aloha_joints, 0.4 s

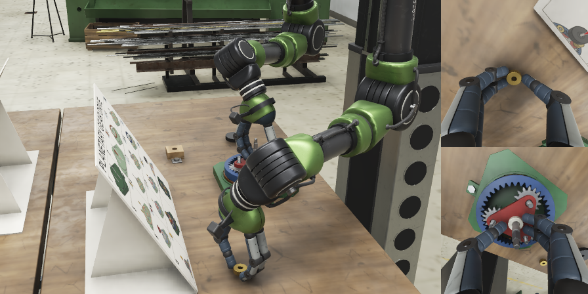R joints -36 -25 123 40 -92 101, 225 -31 74, 0 0 -100, 48 -88 0, 25, tips 0 -22 145, 12 21 146, -12 21 146. L joints 26 -11 102 40 -91 92, 393 292 17, 0 0 -100, 45 -89 0, 21, tips 0 21 145, 12 -18 147, -12 -17 147. Torso joints 761. Base. Camera 708 1060 622, -31 -86 -41, -94 34 0
[0.447, -0.185, 1.788, 0.699, -1.585, 1.607, 0.17, 0.000, 0.021, 0.145, 0.012, -0.018, 0.147, -0.012, -0.017, 0.147, -0.623, -0.440, 2.150, 0.690, -1.600, 1.755, 0.20, 0.000, -0.022, 0.145, 0.012, 0.021, 0.146, -0.012, 0.021, 0.146, 0.761, 0.000, 0.000, 0.000]

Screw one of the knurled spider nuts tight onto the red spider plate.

[0.448, -0.185, 1.788, 0.700, -1.585, 1.607, 0.03, 0.000, 0.014, 0.143, 0.012, -0.012, 0.145, -0.012, -0.011, 0.145, -0.623, -0.439, 2.147, 0.690, -1.599, 1.755, 0.29, 0.000, -0.028, 0.146, 0.012, 0.026, 0.146, -0.012, 0.027, 0.147, 0.761, 0.000, 0.000, 0.000]
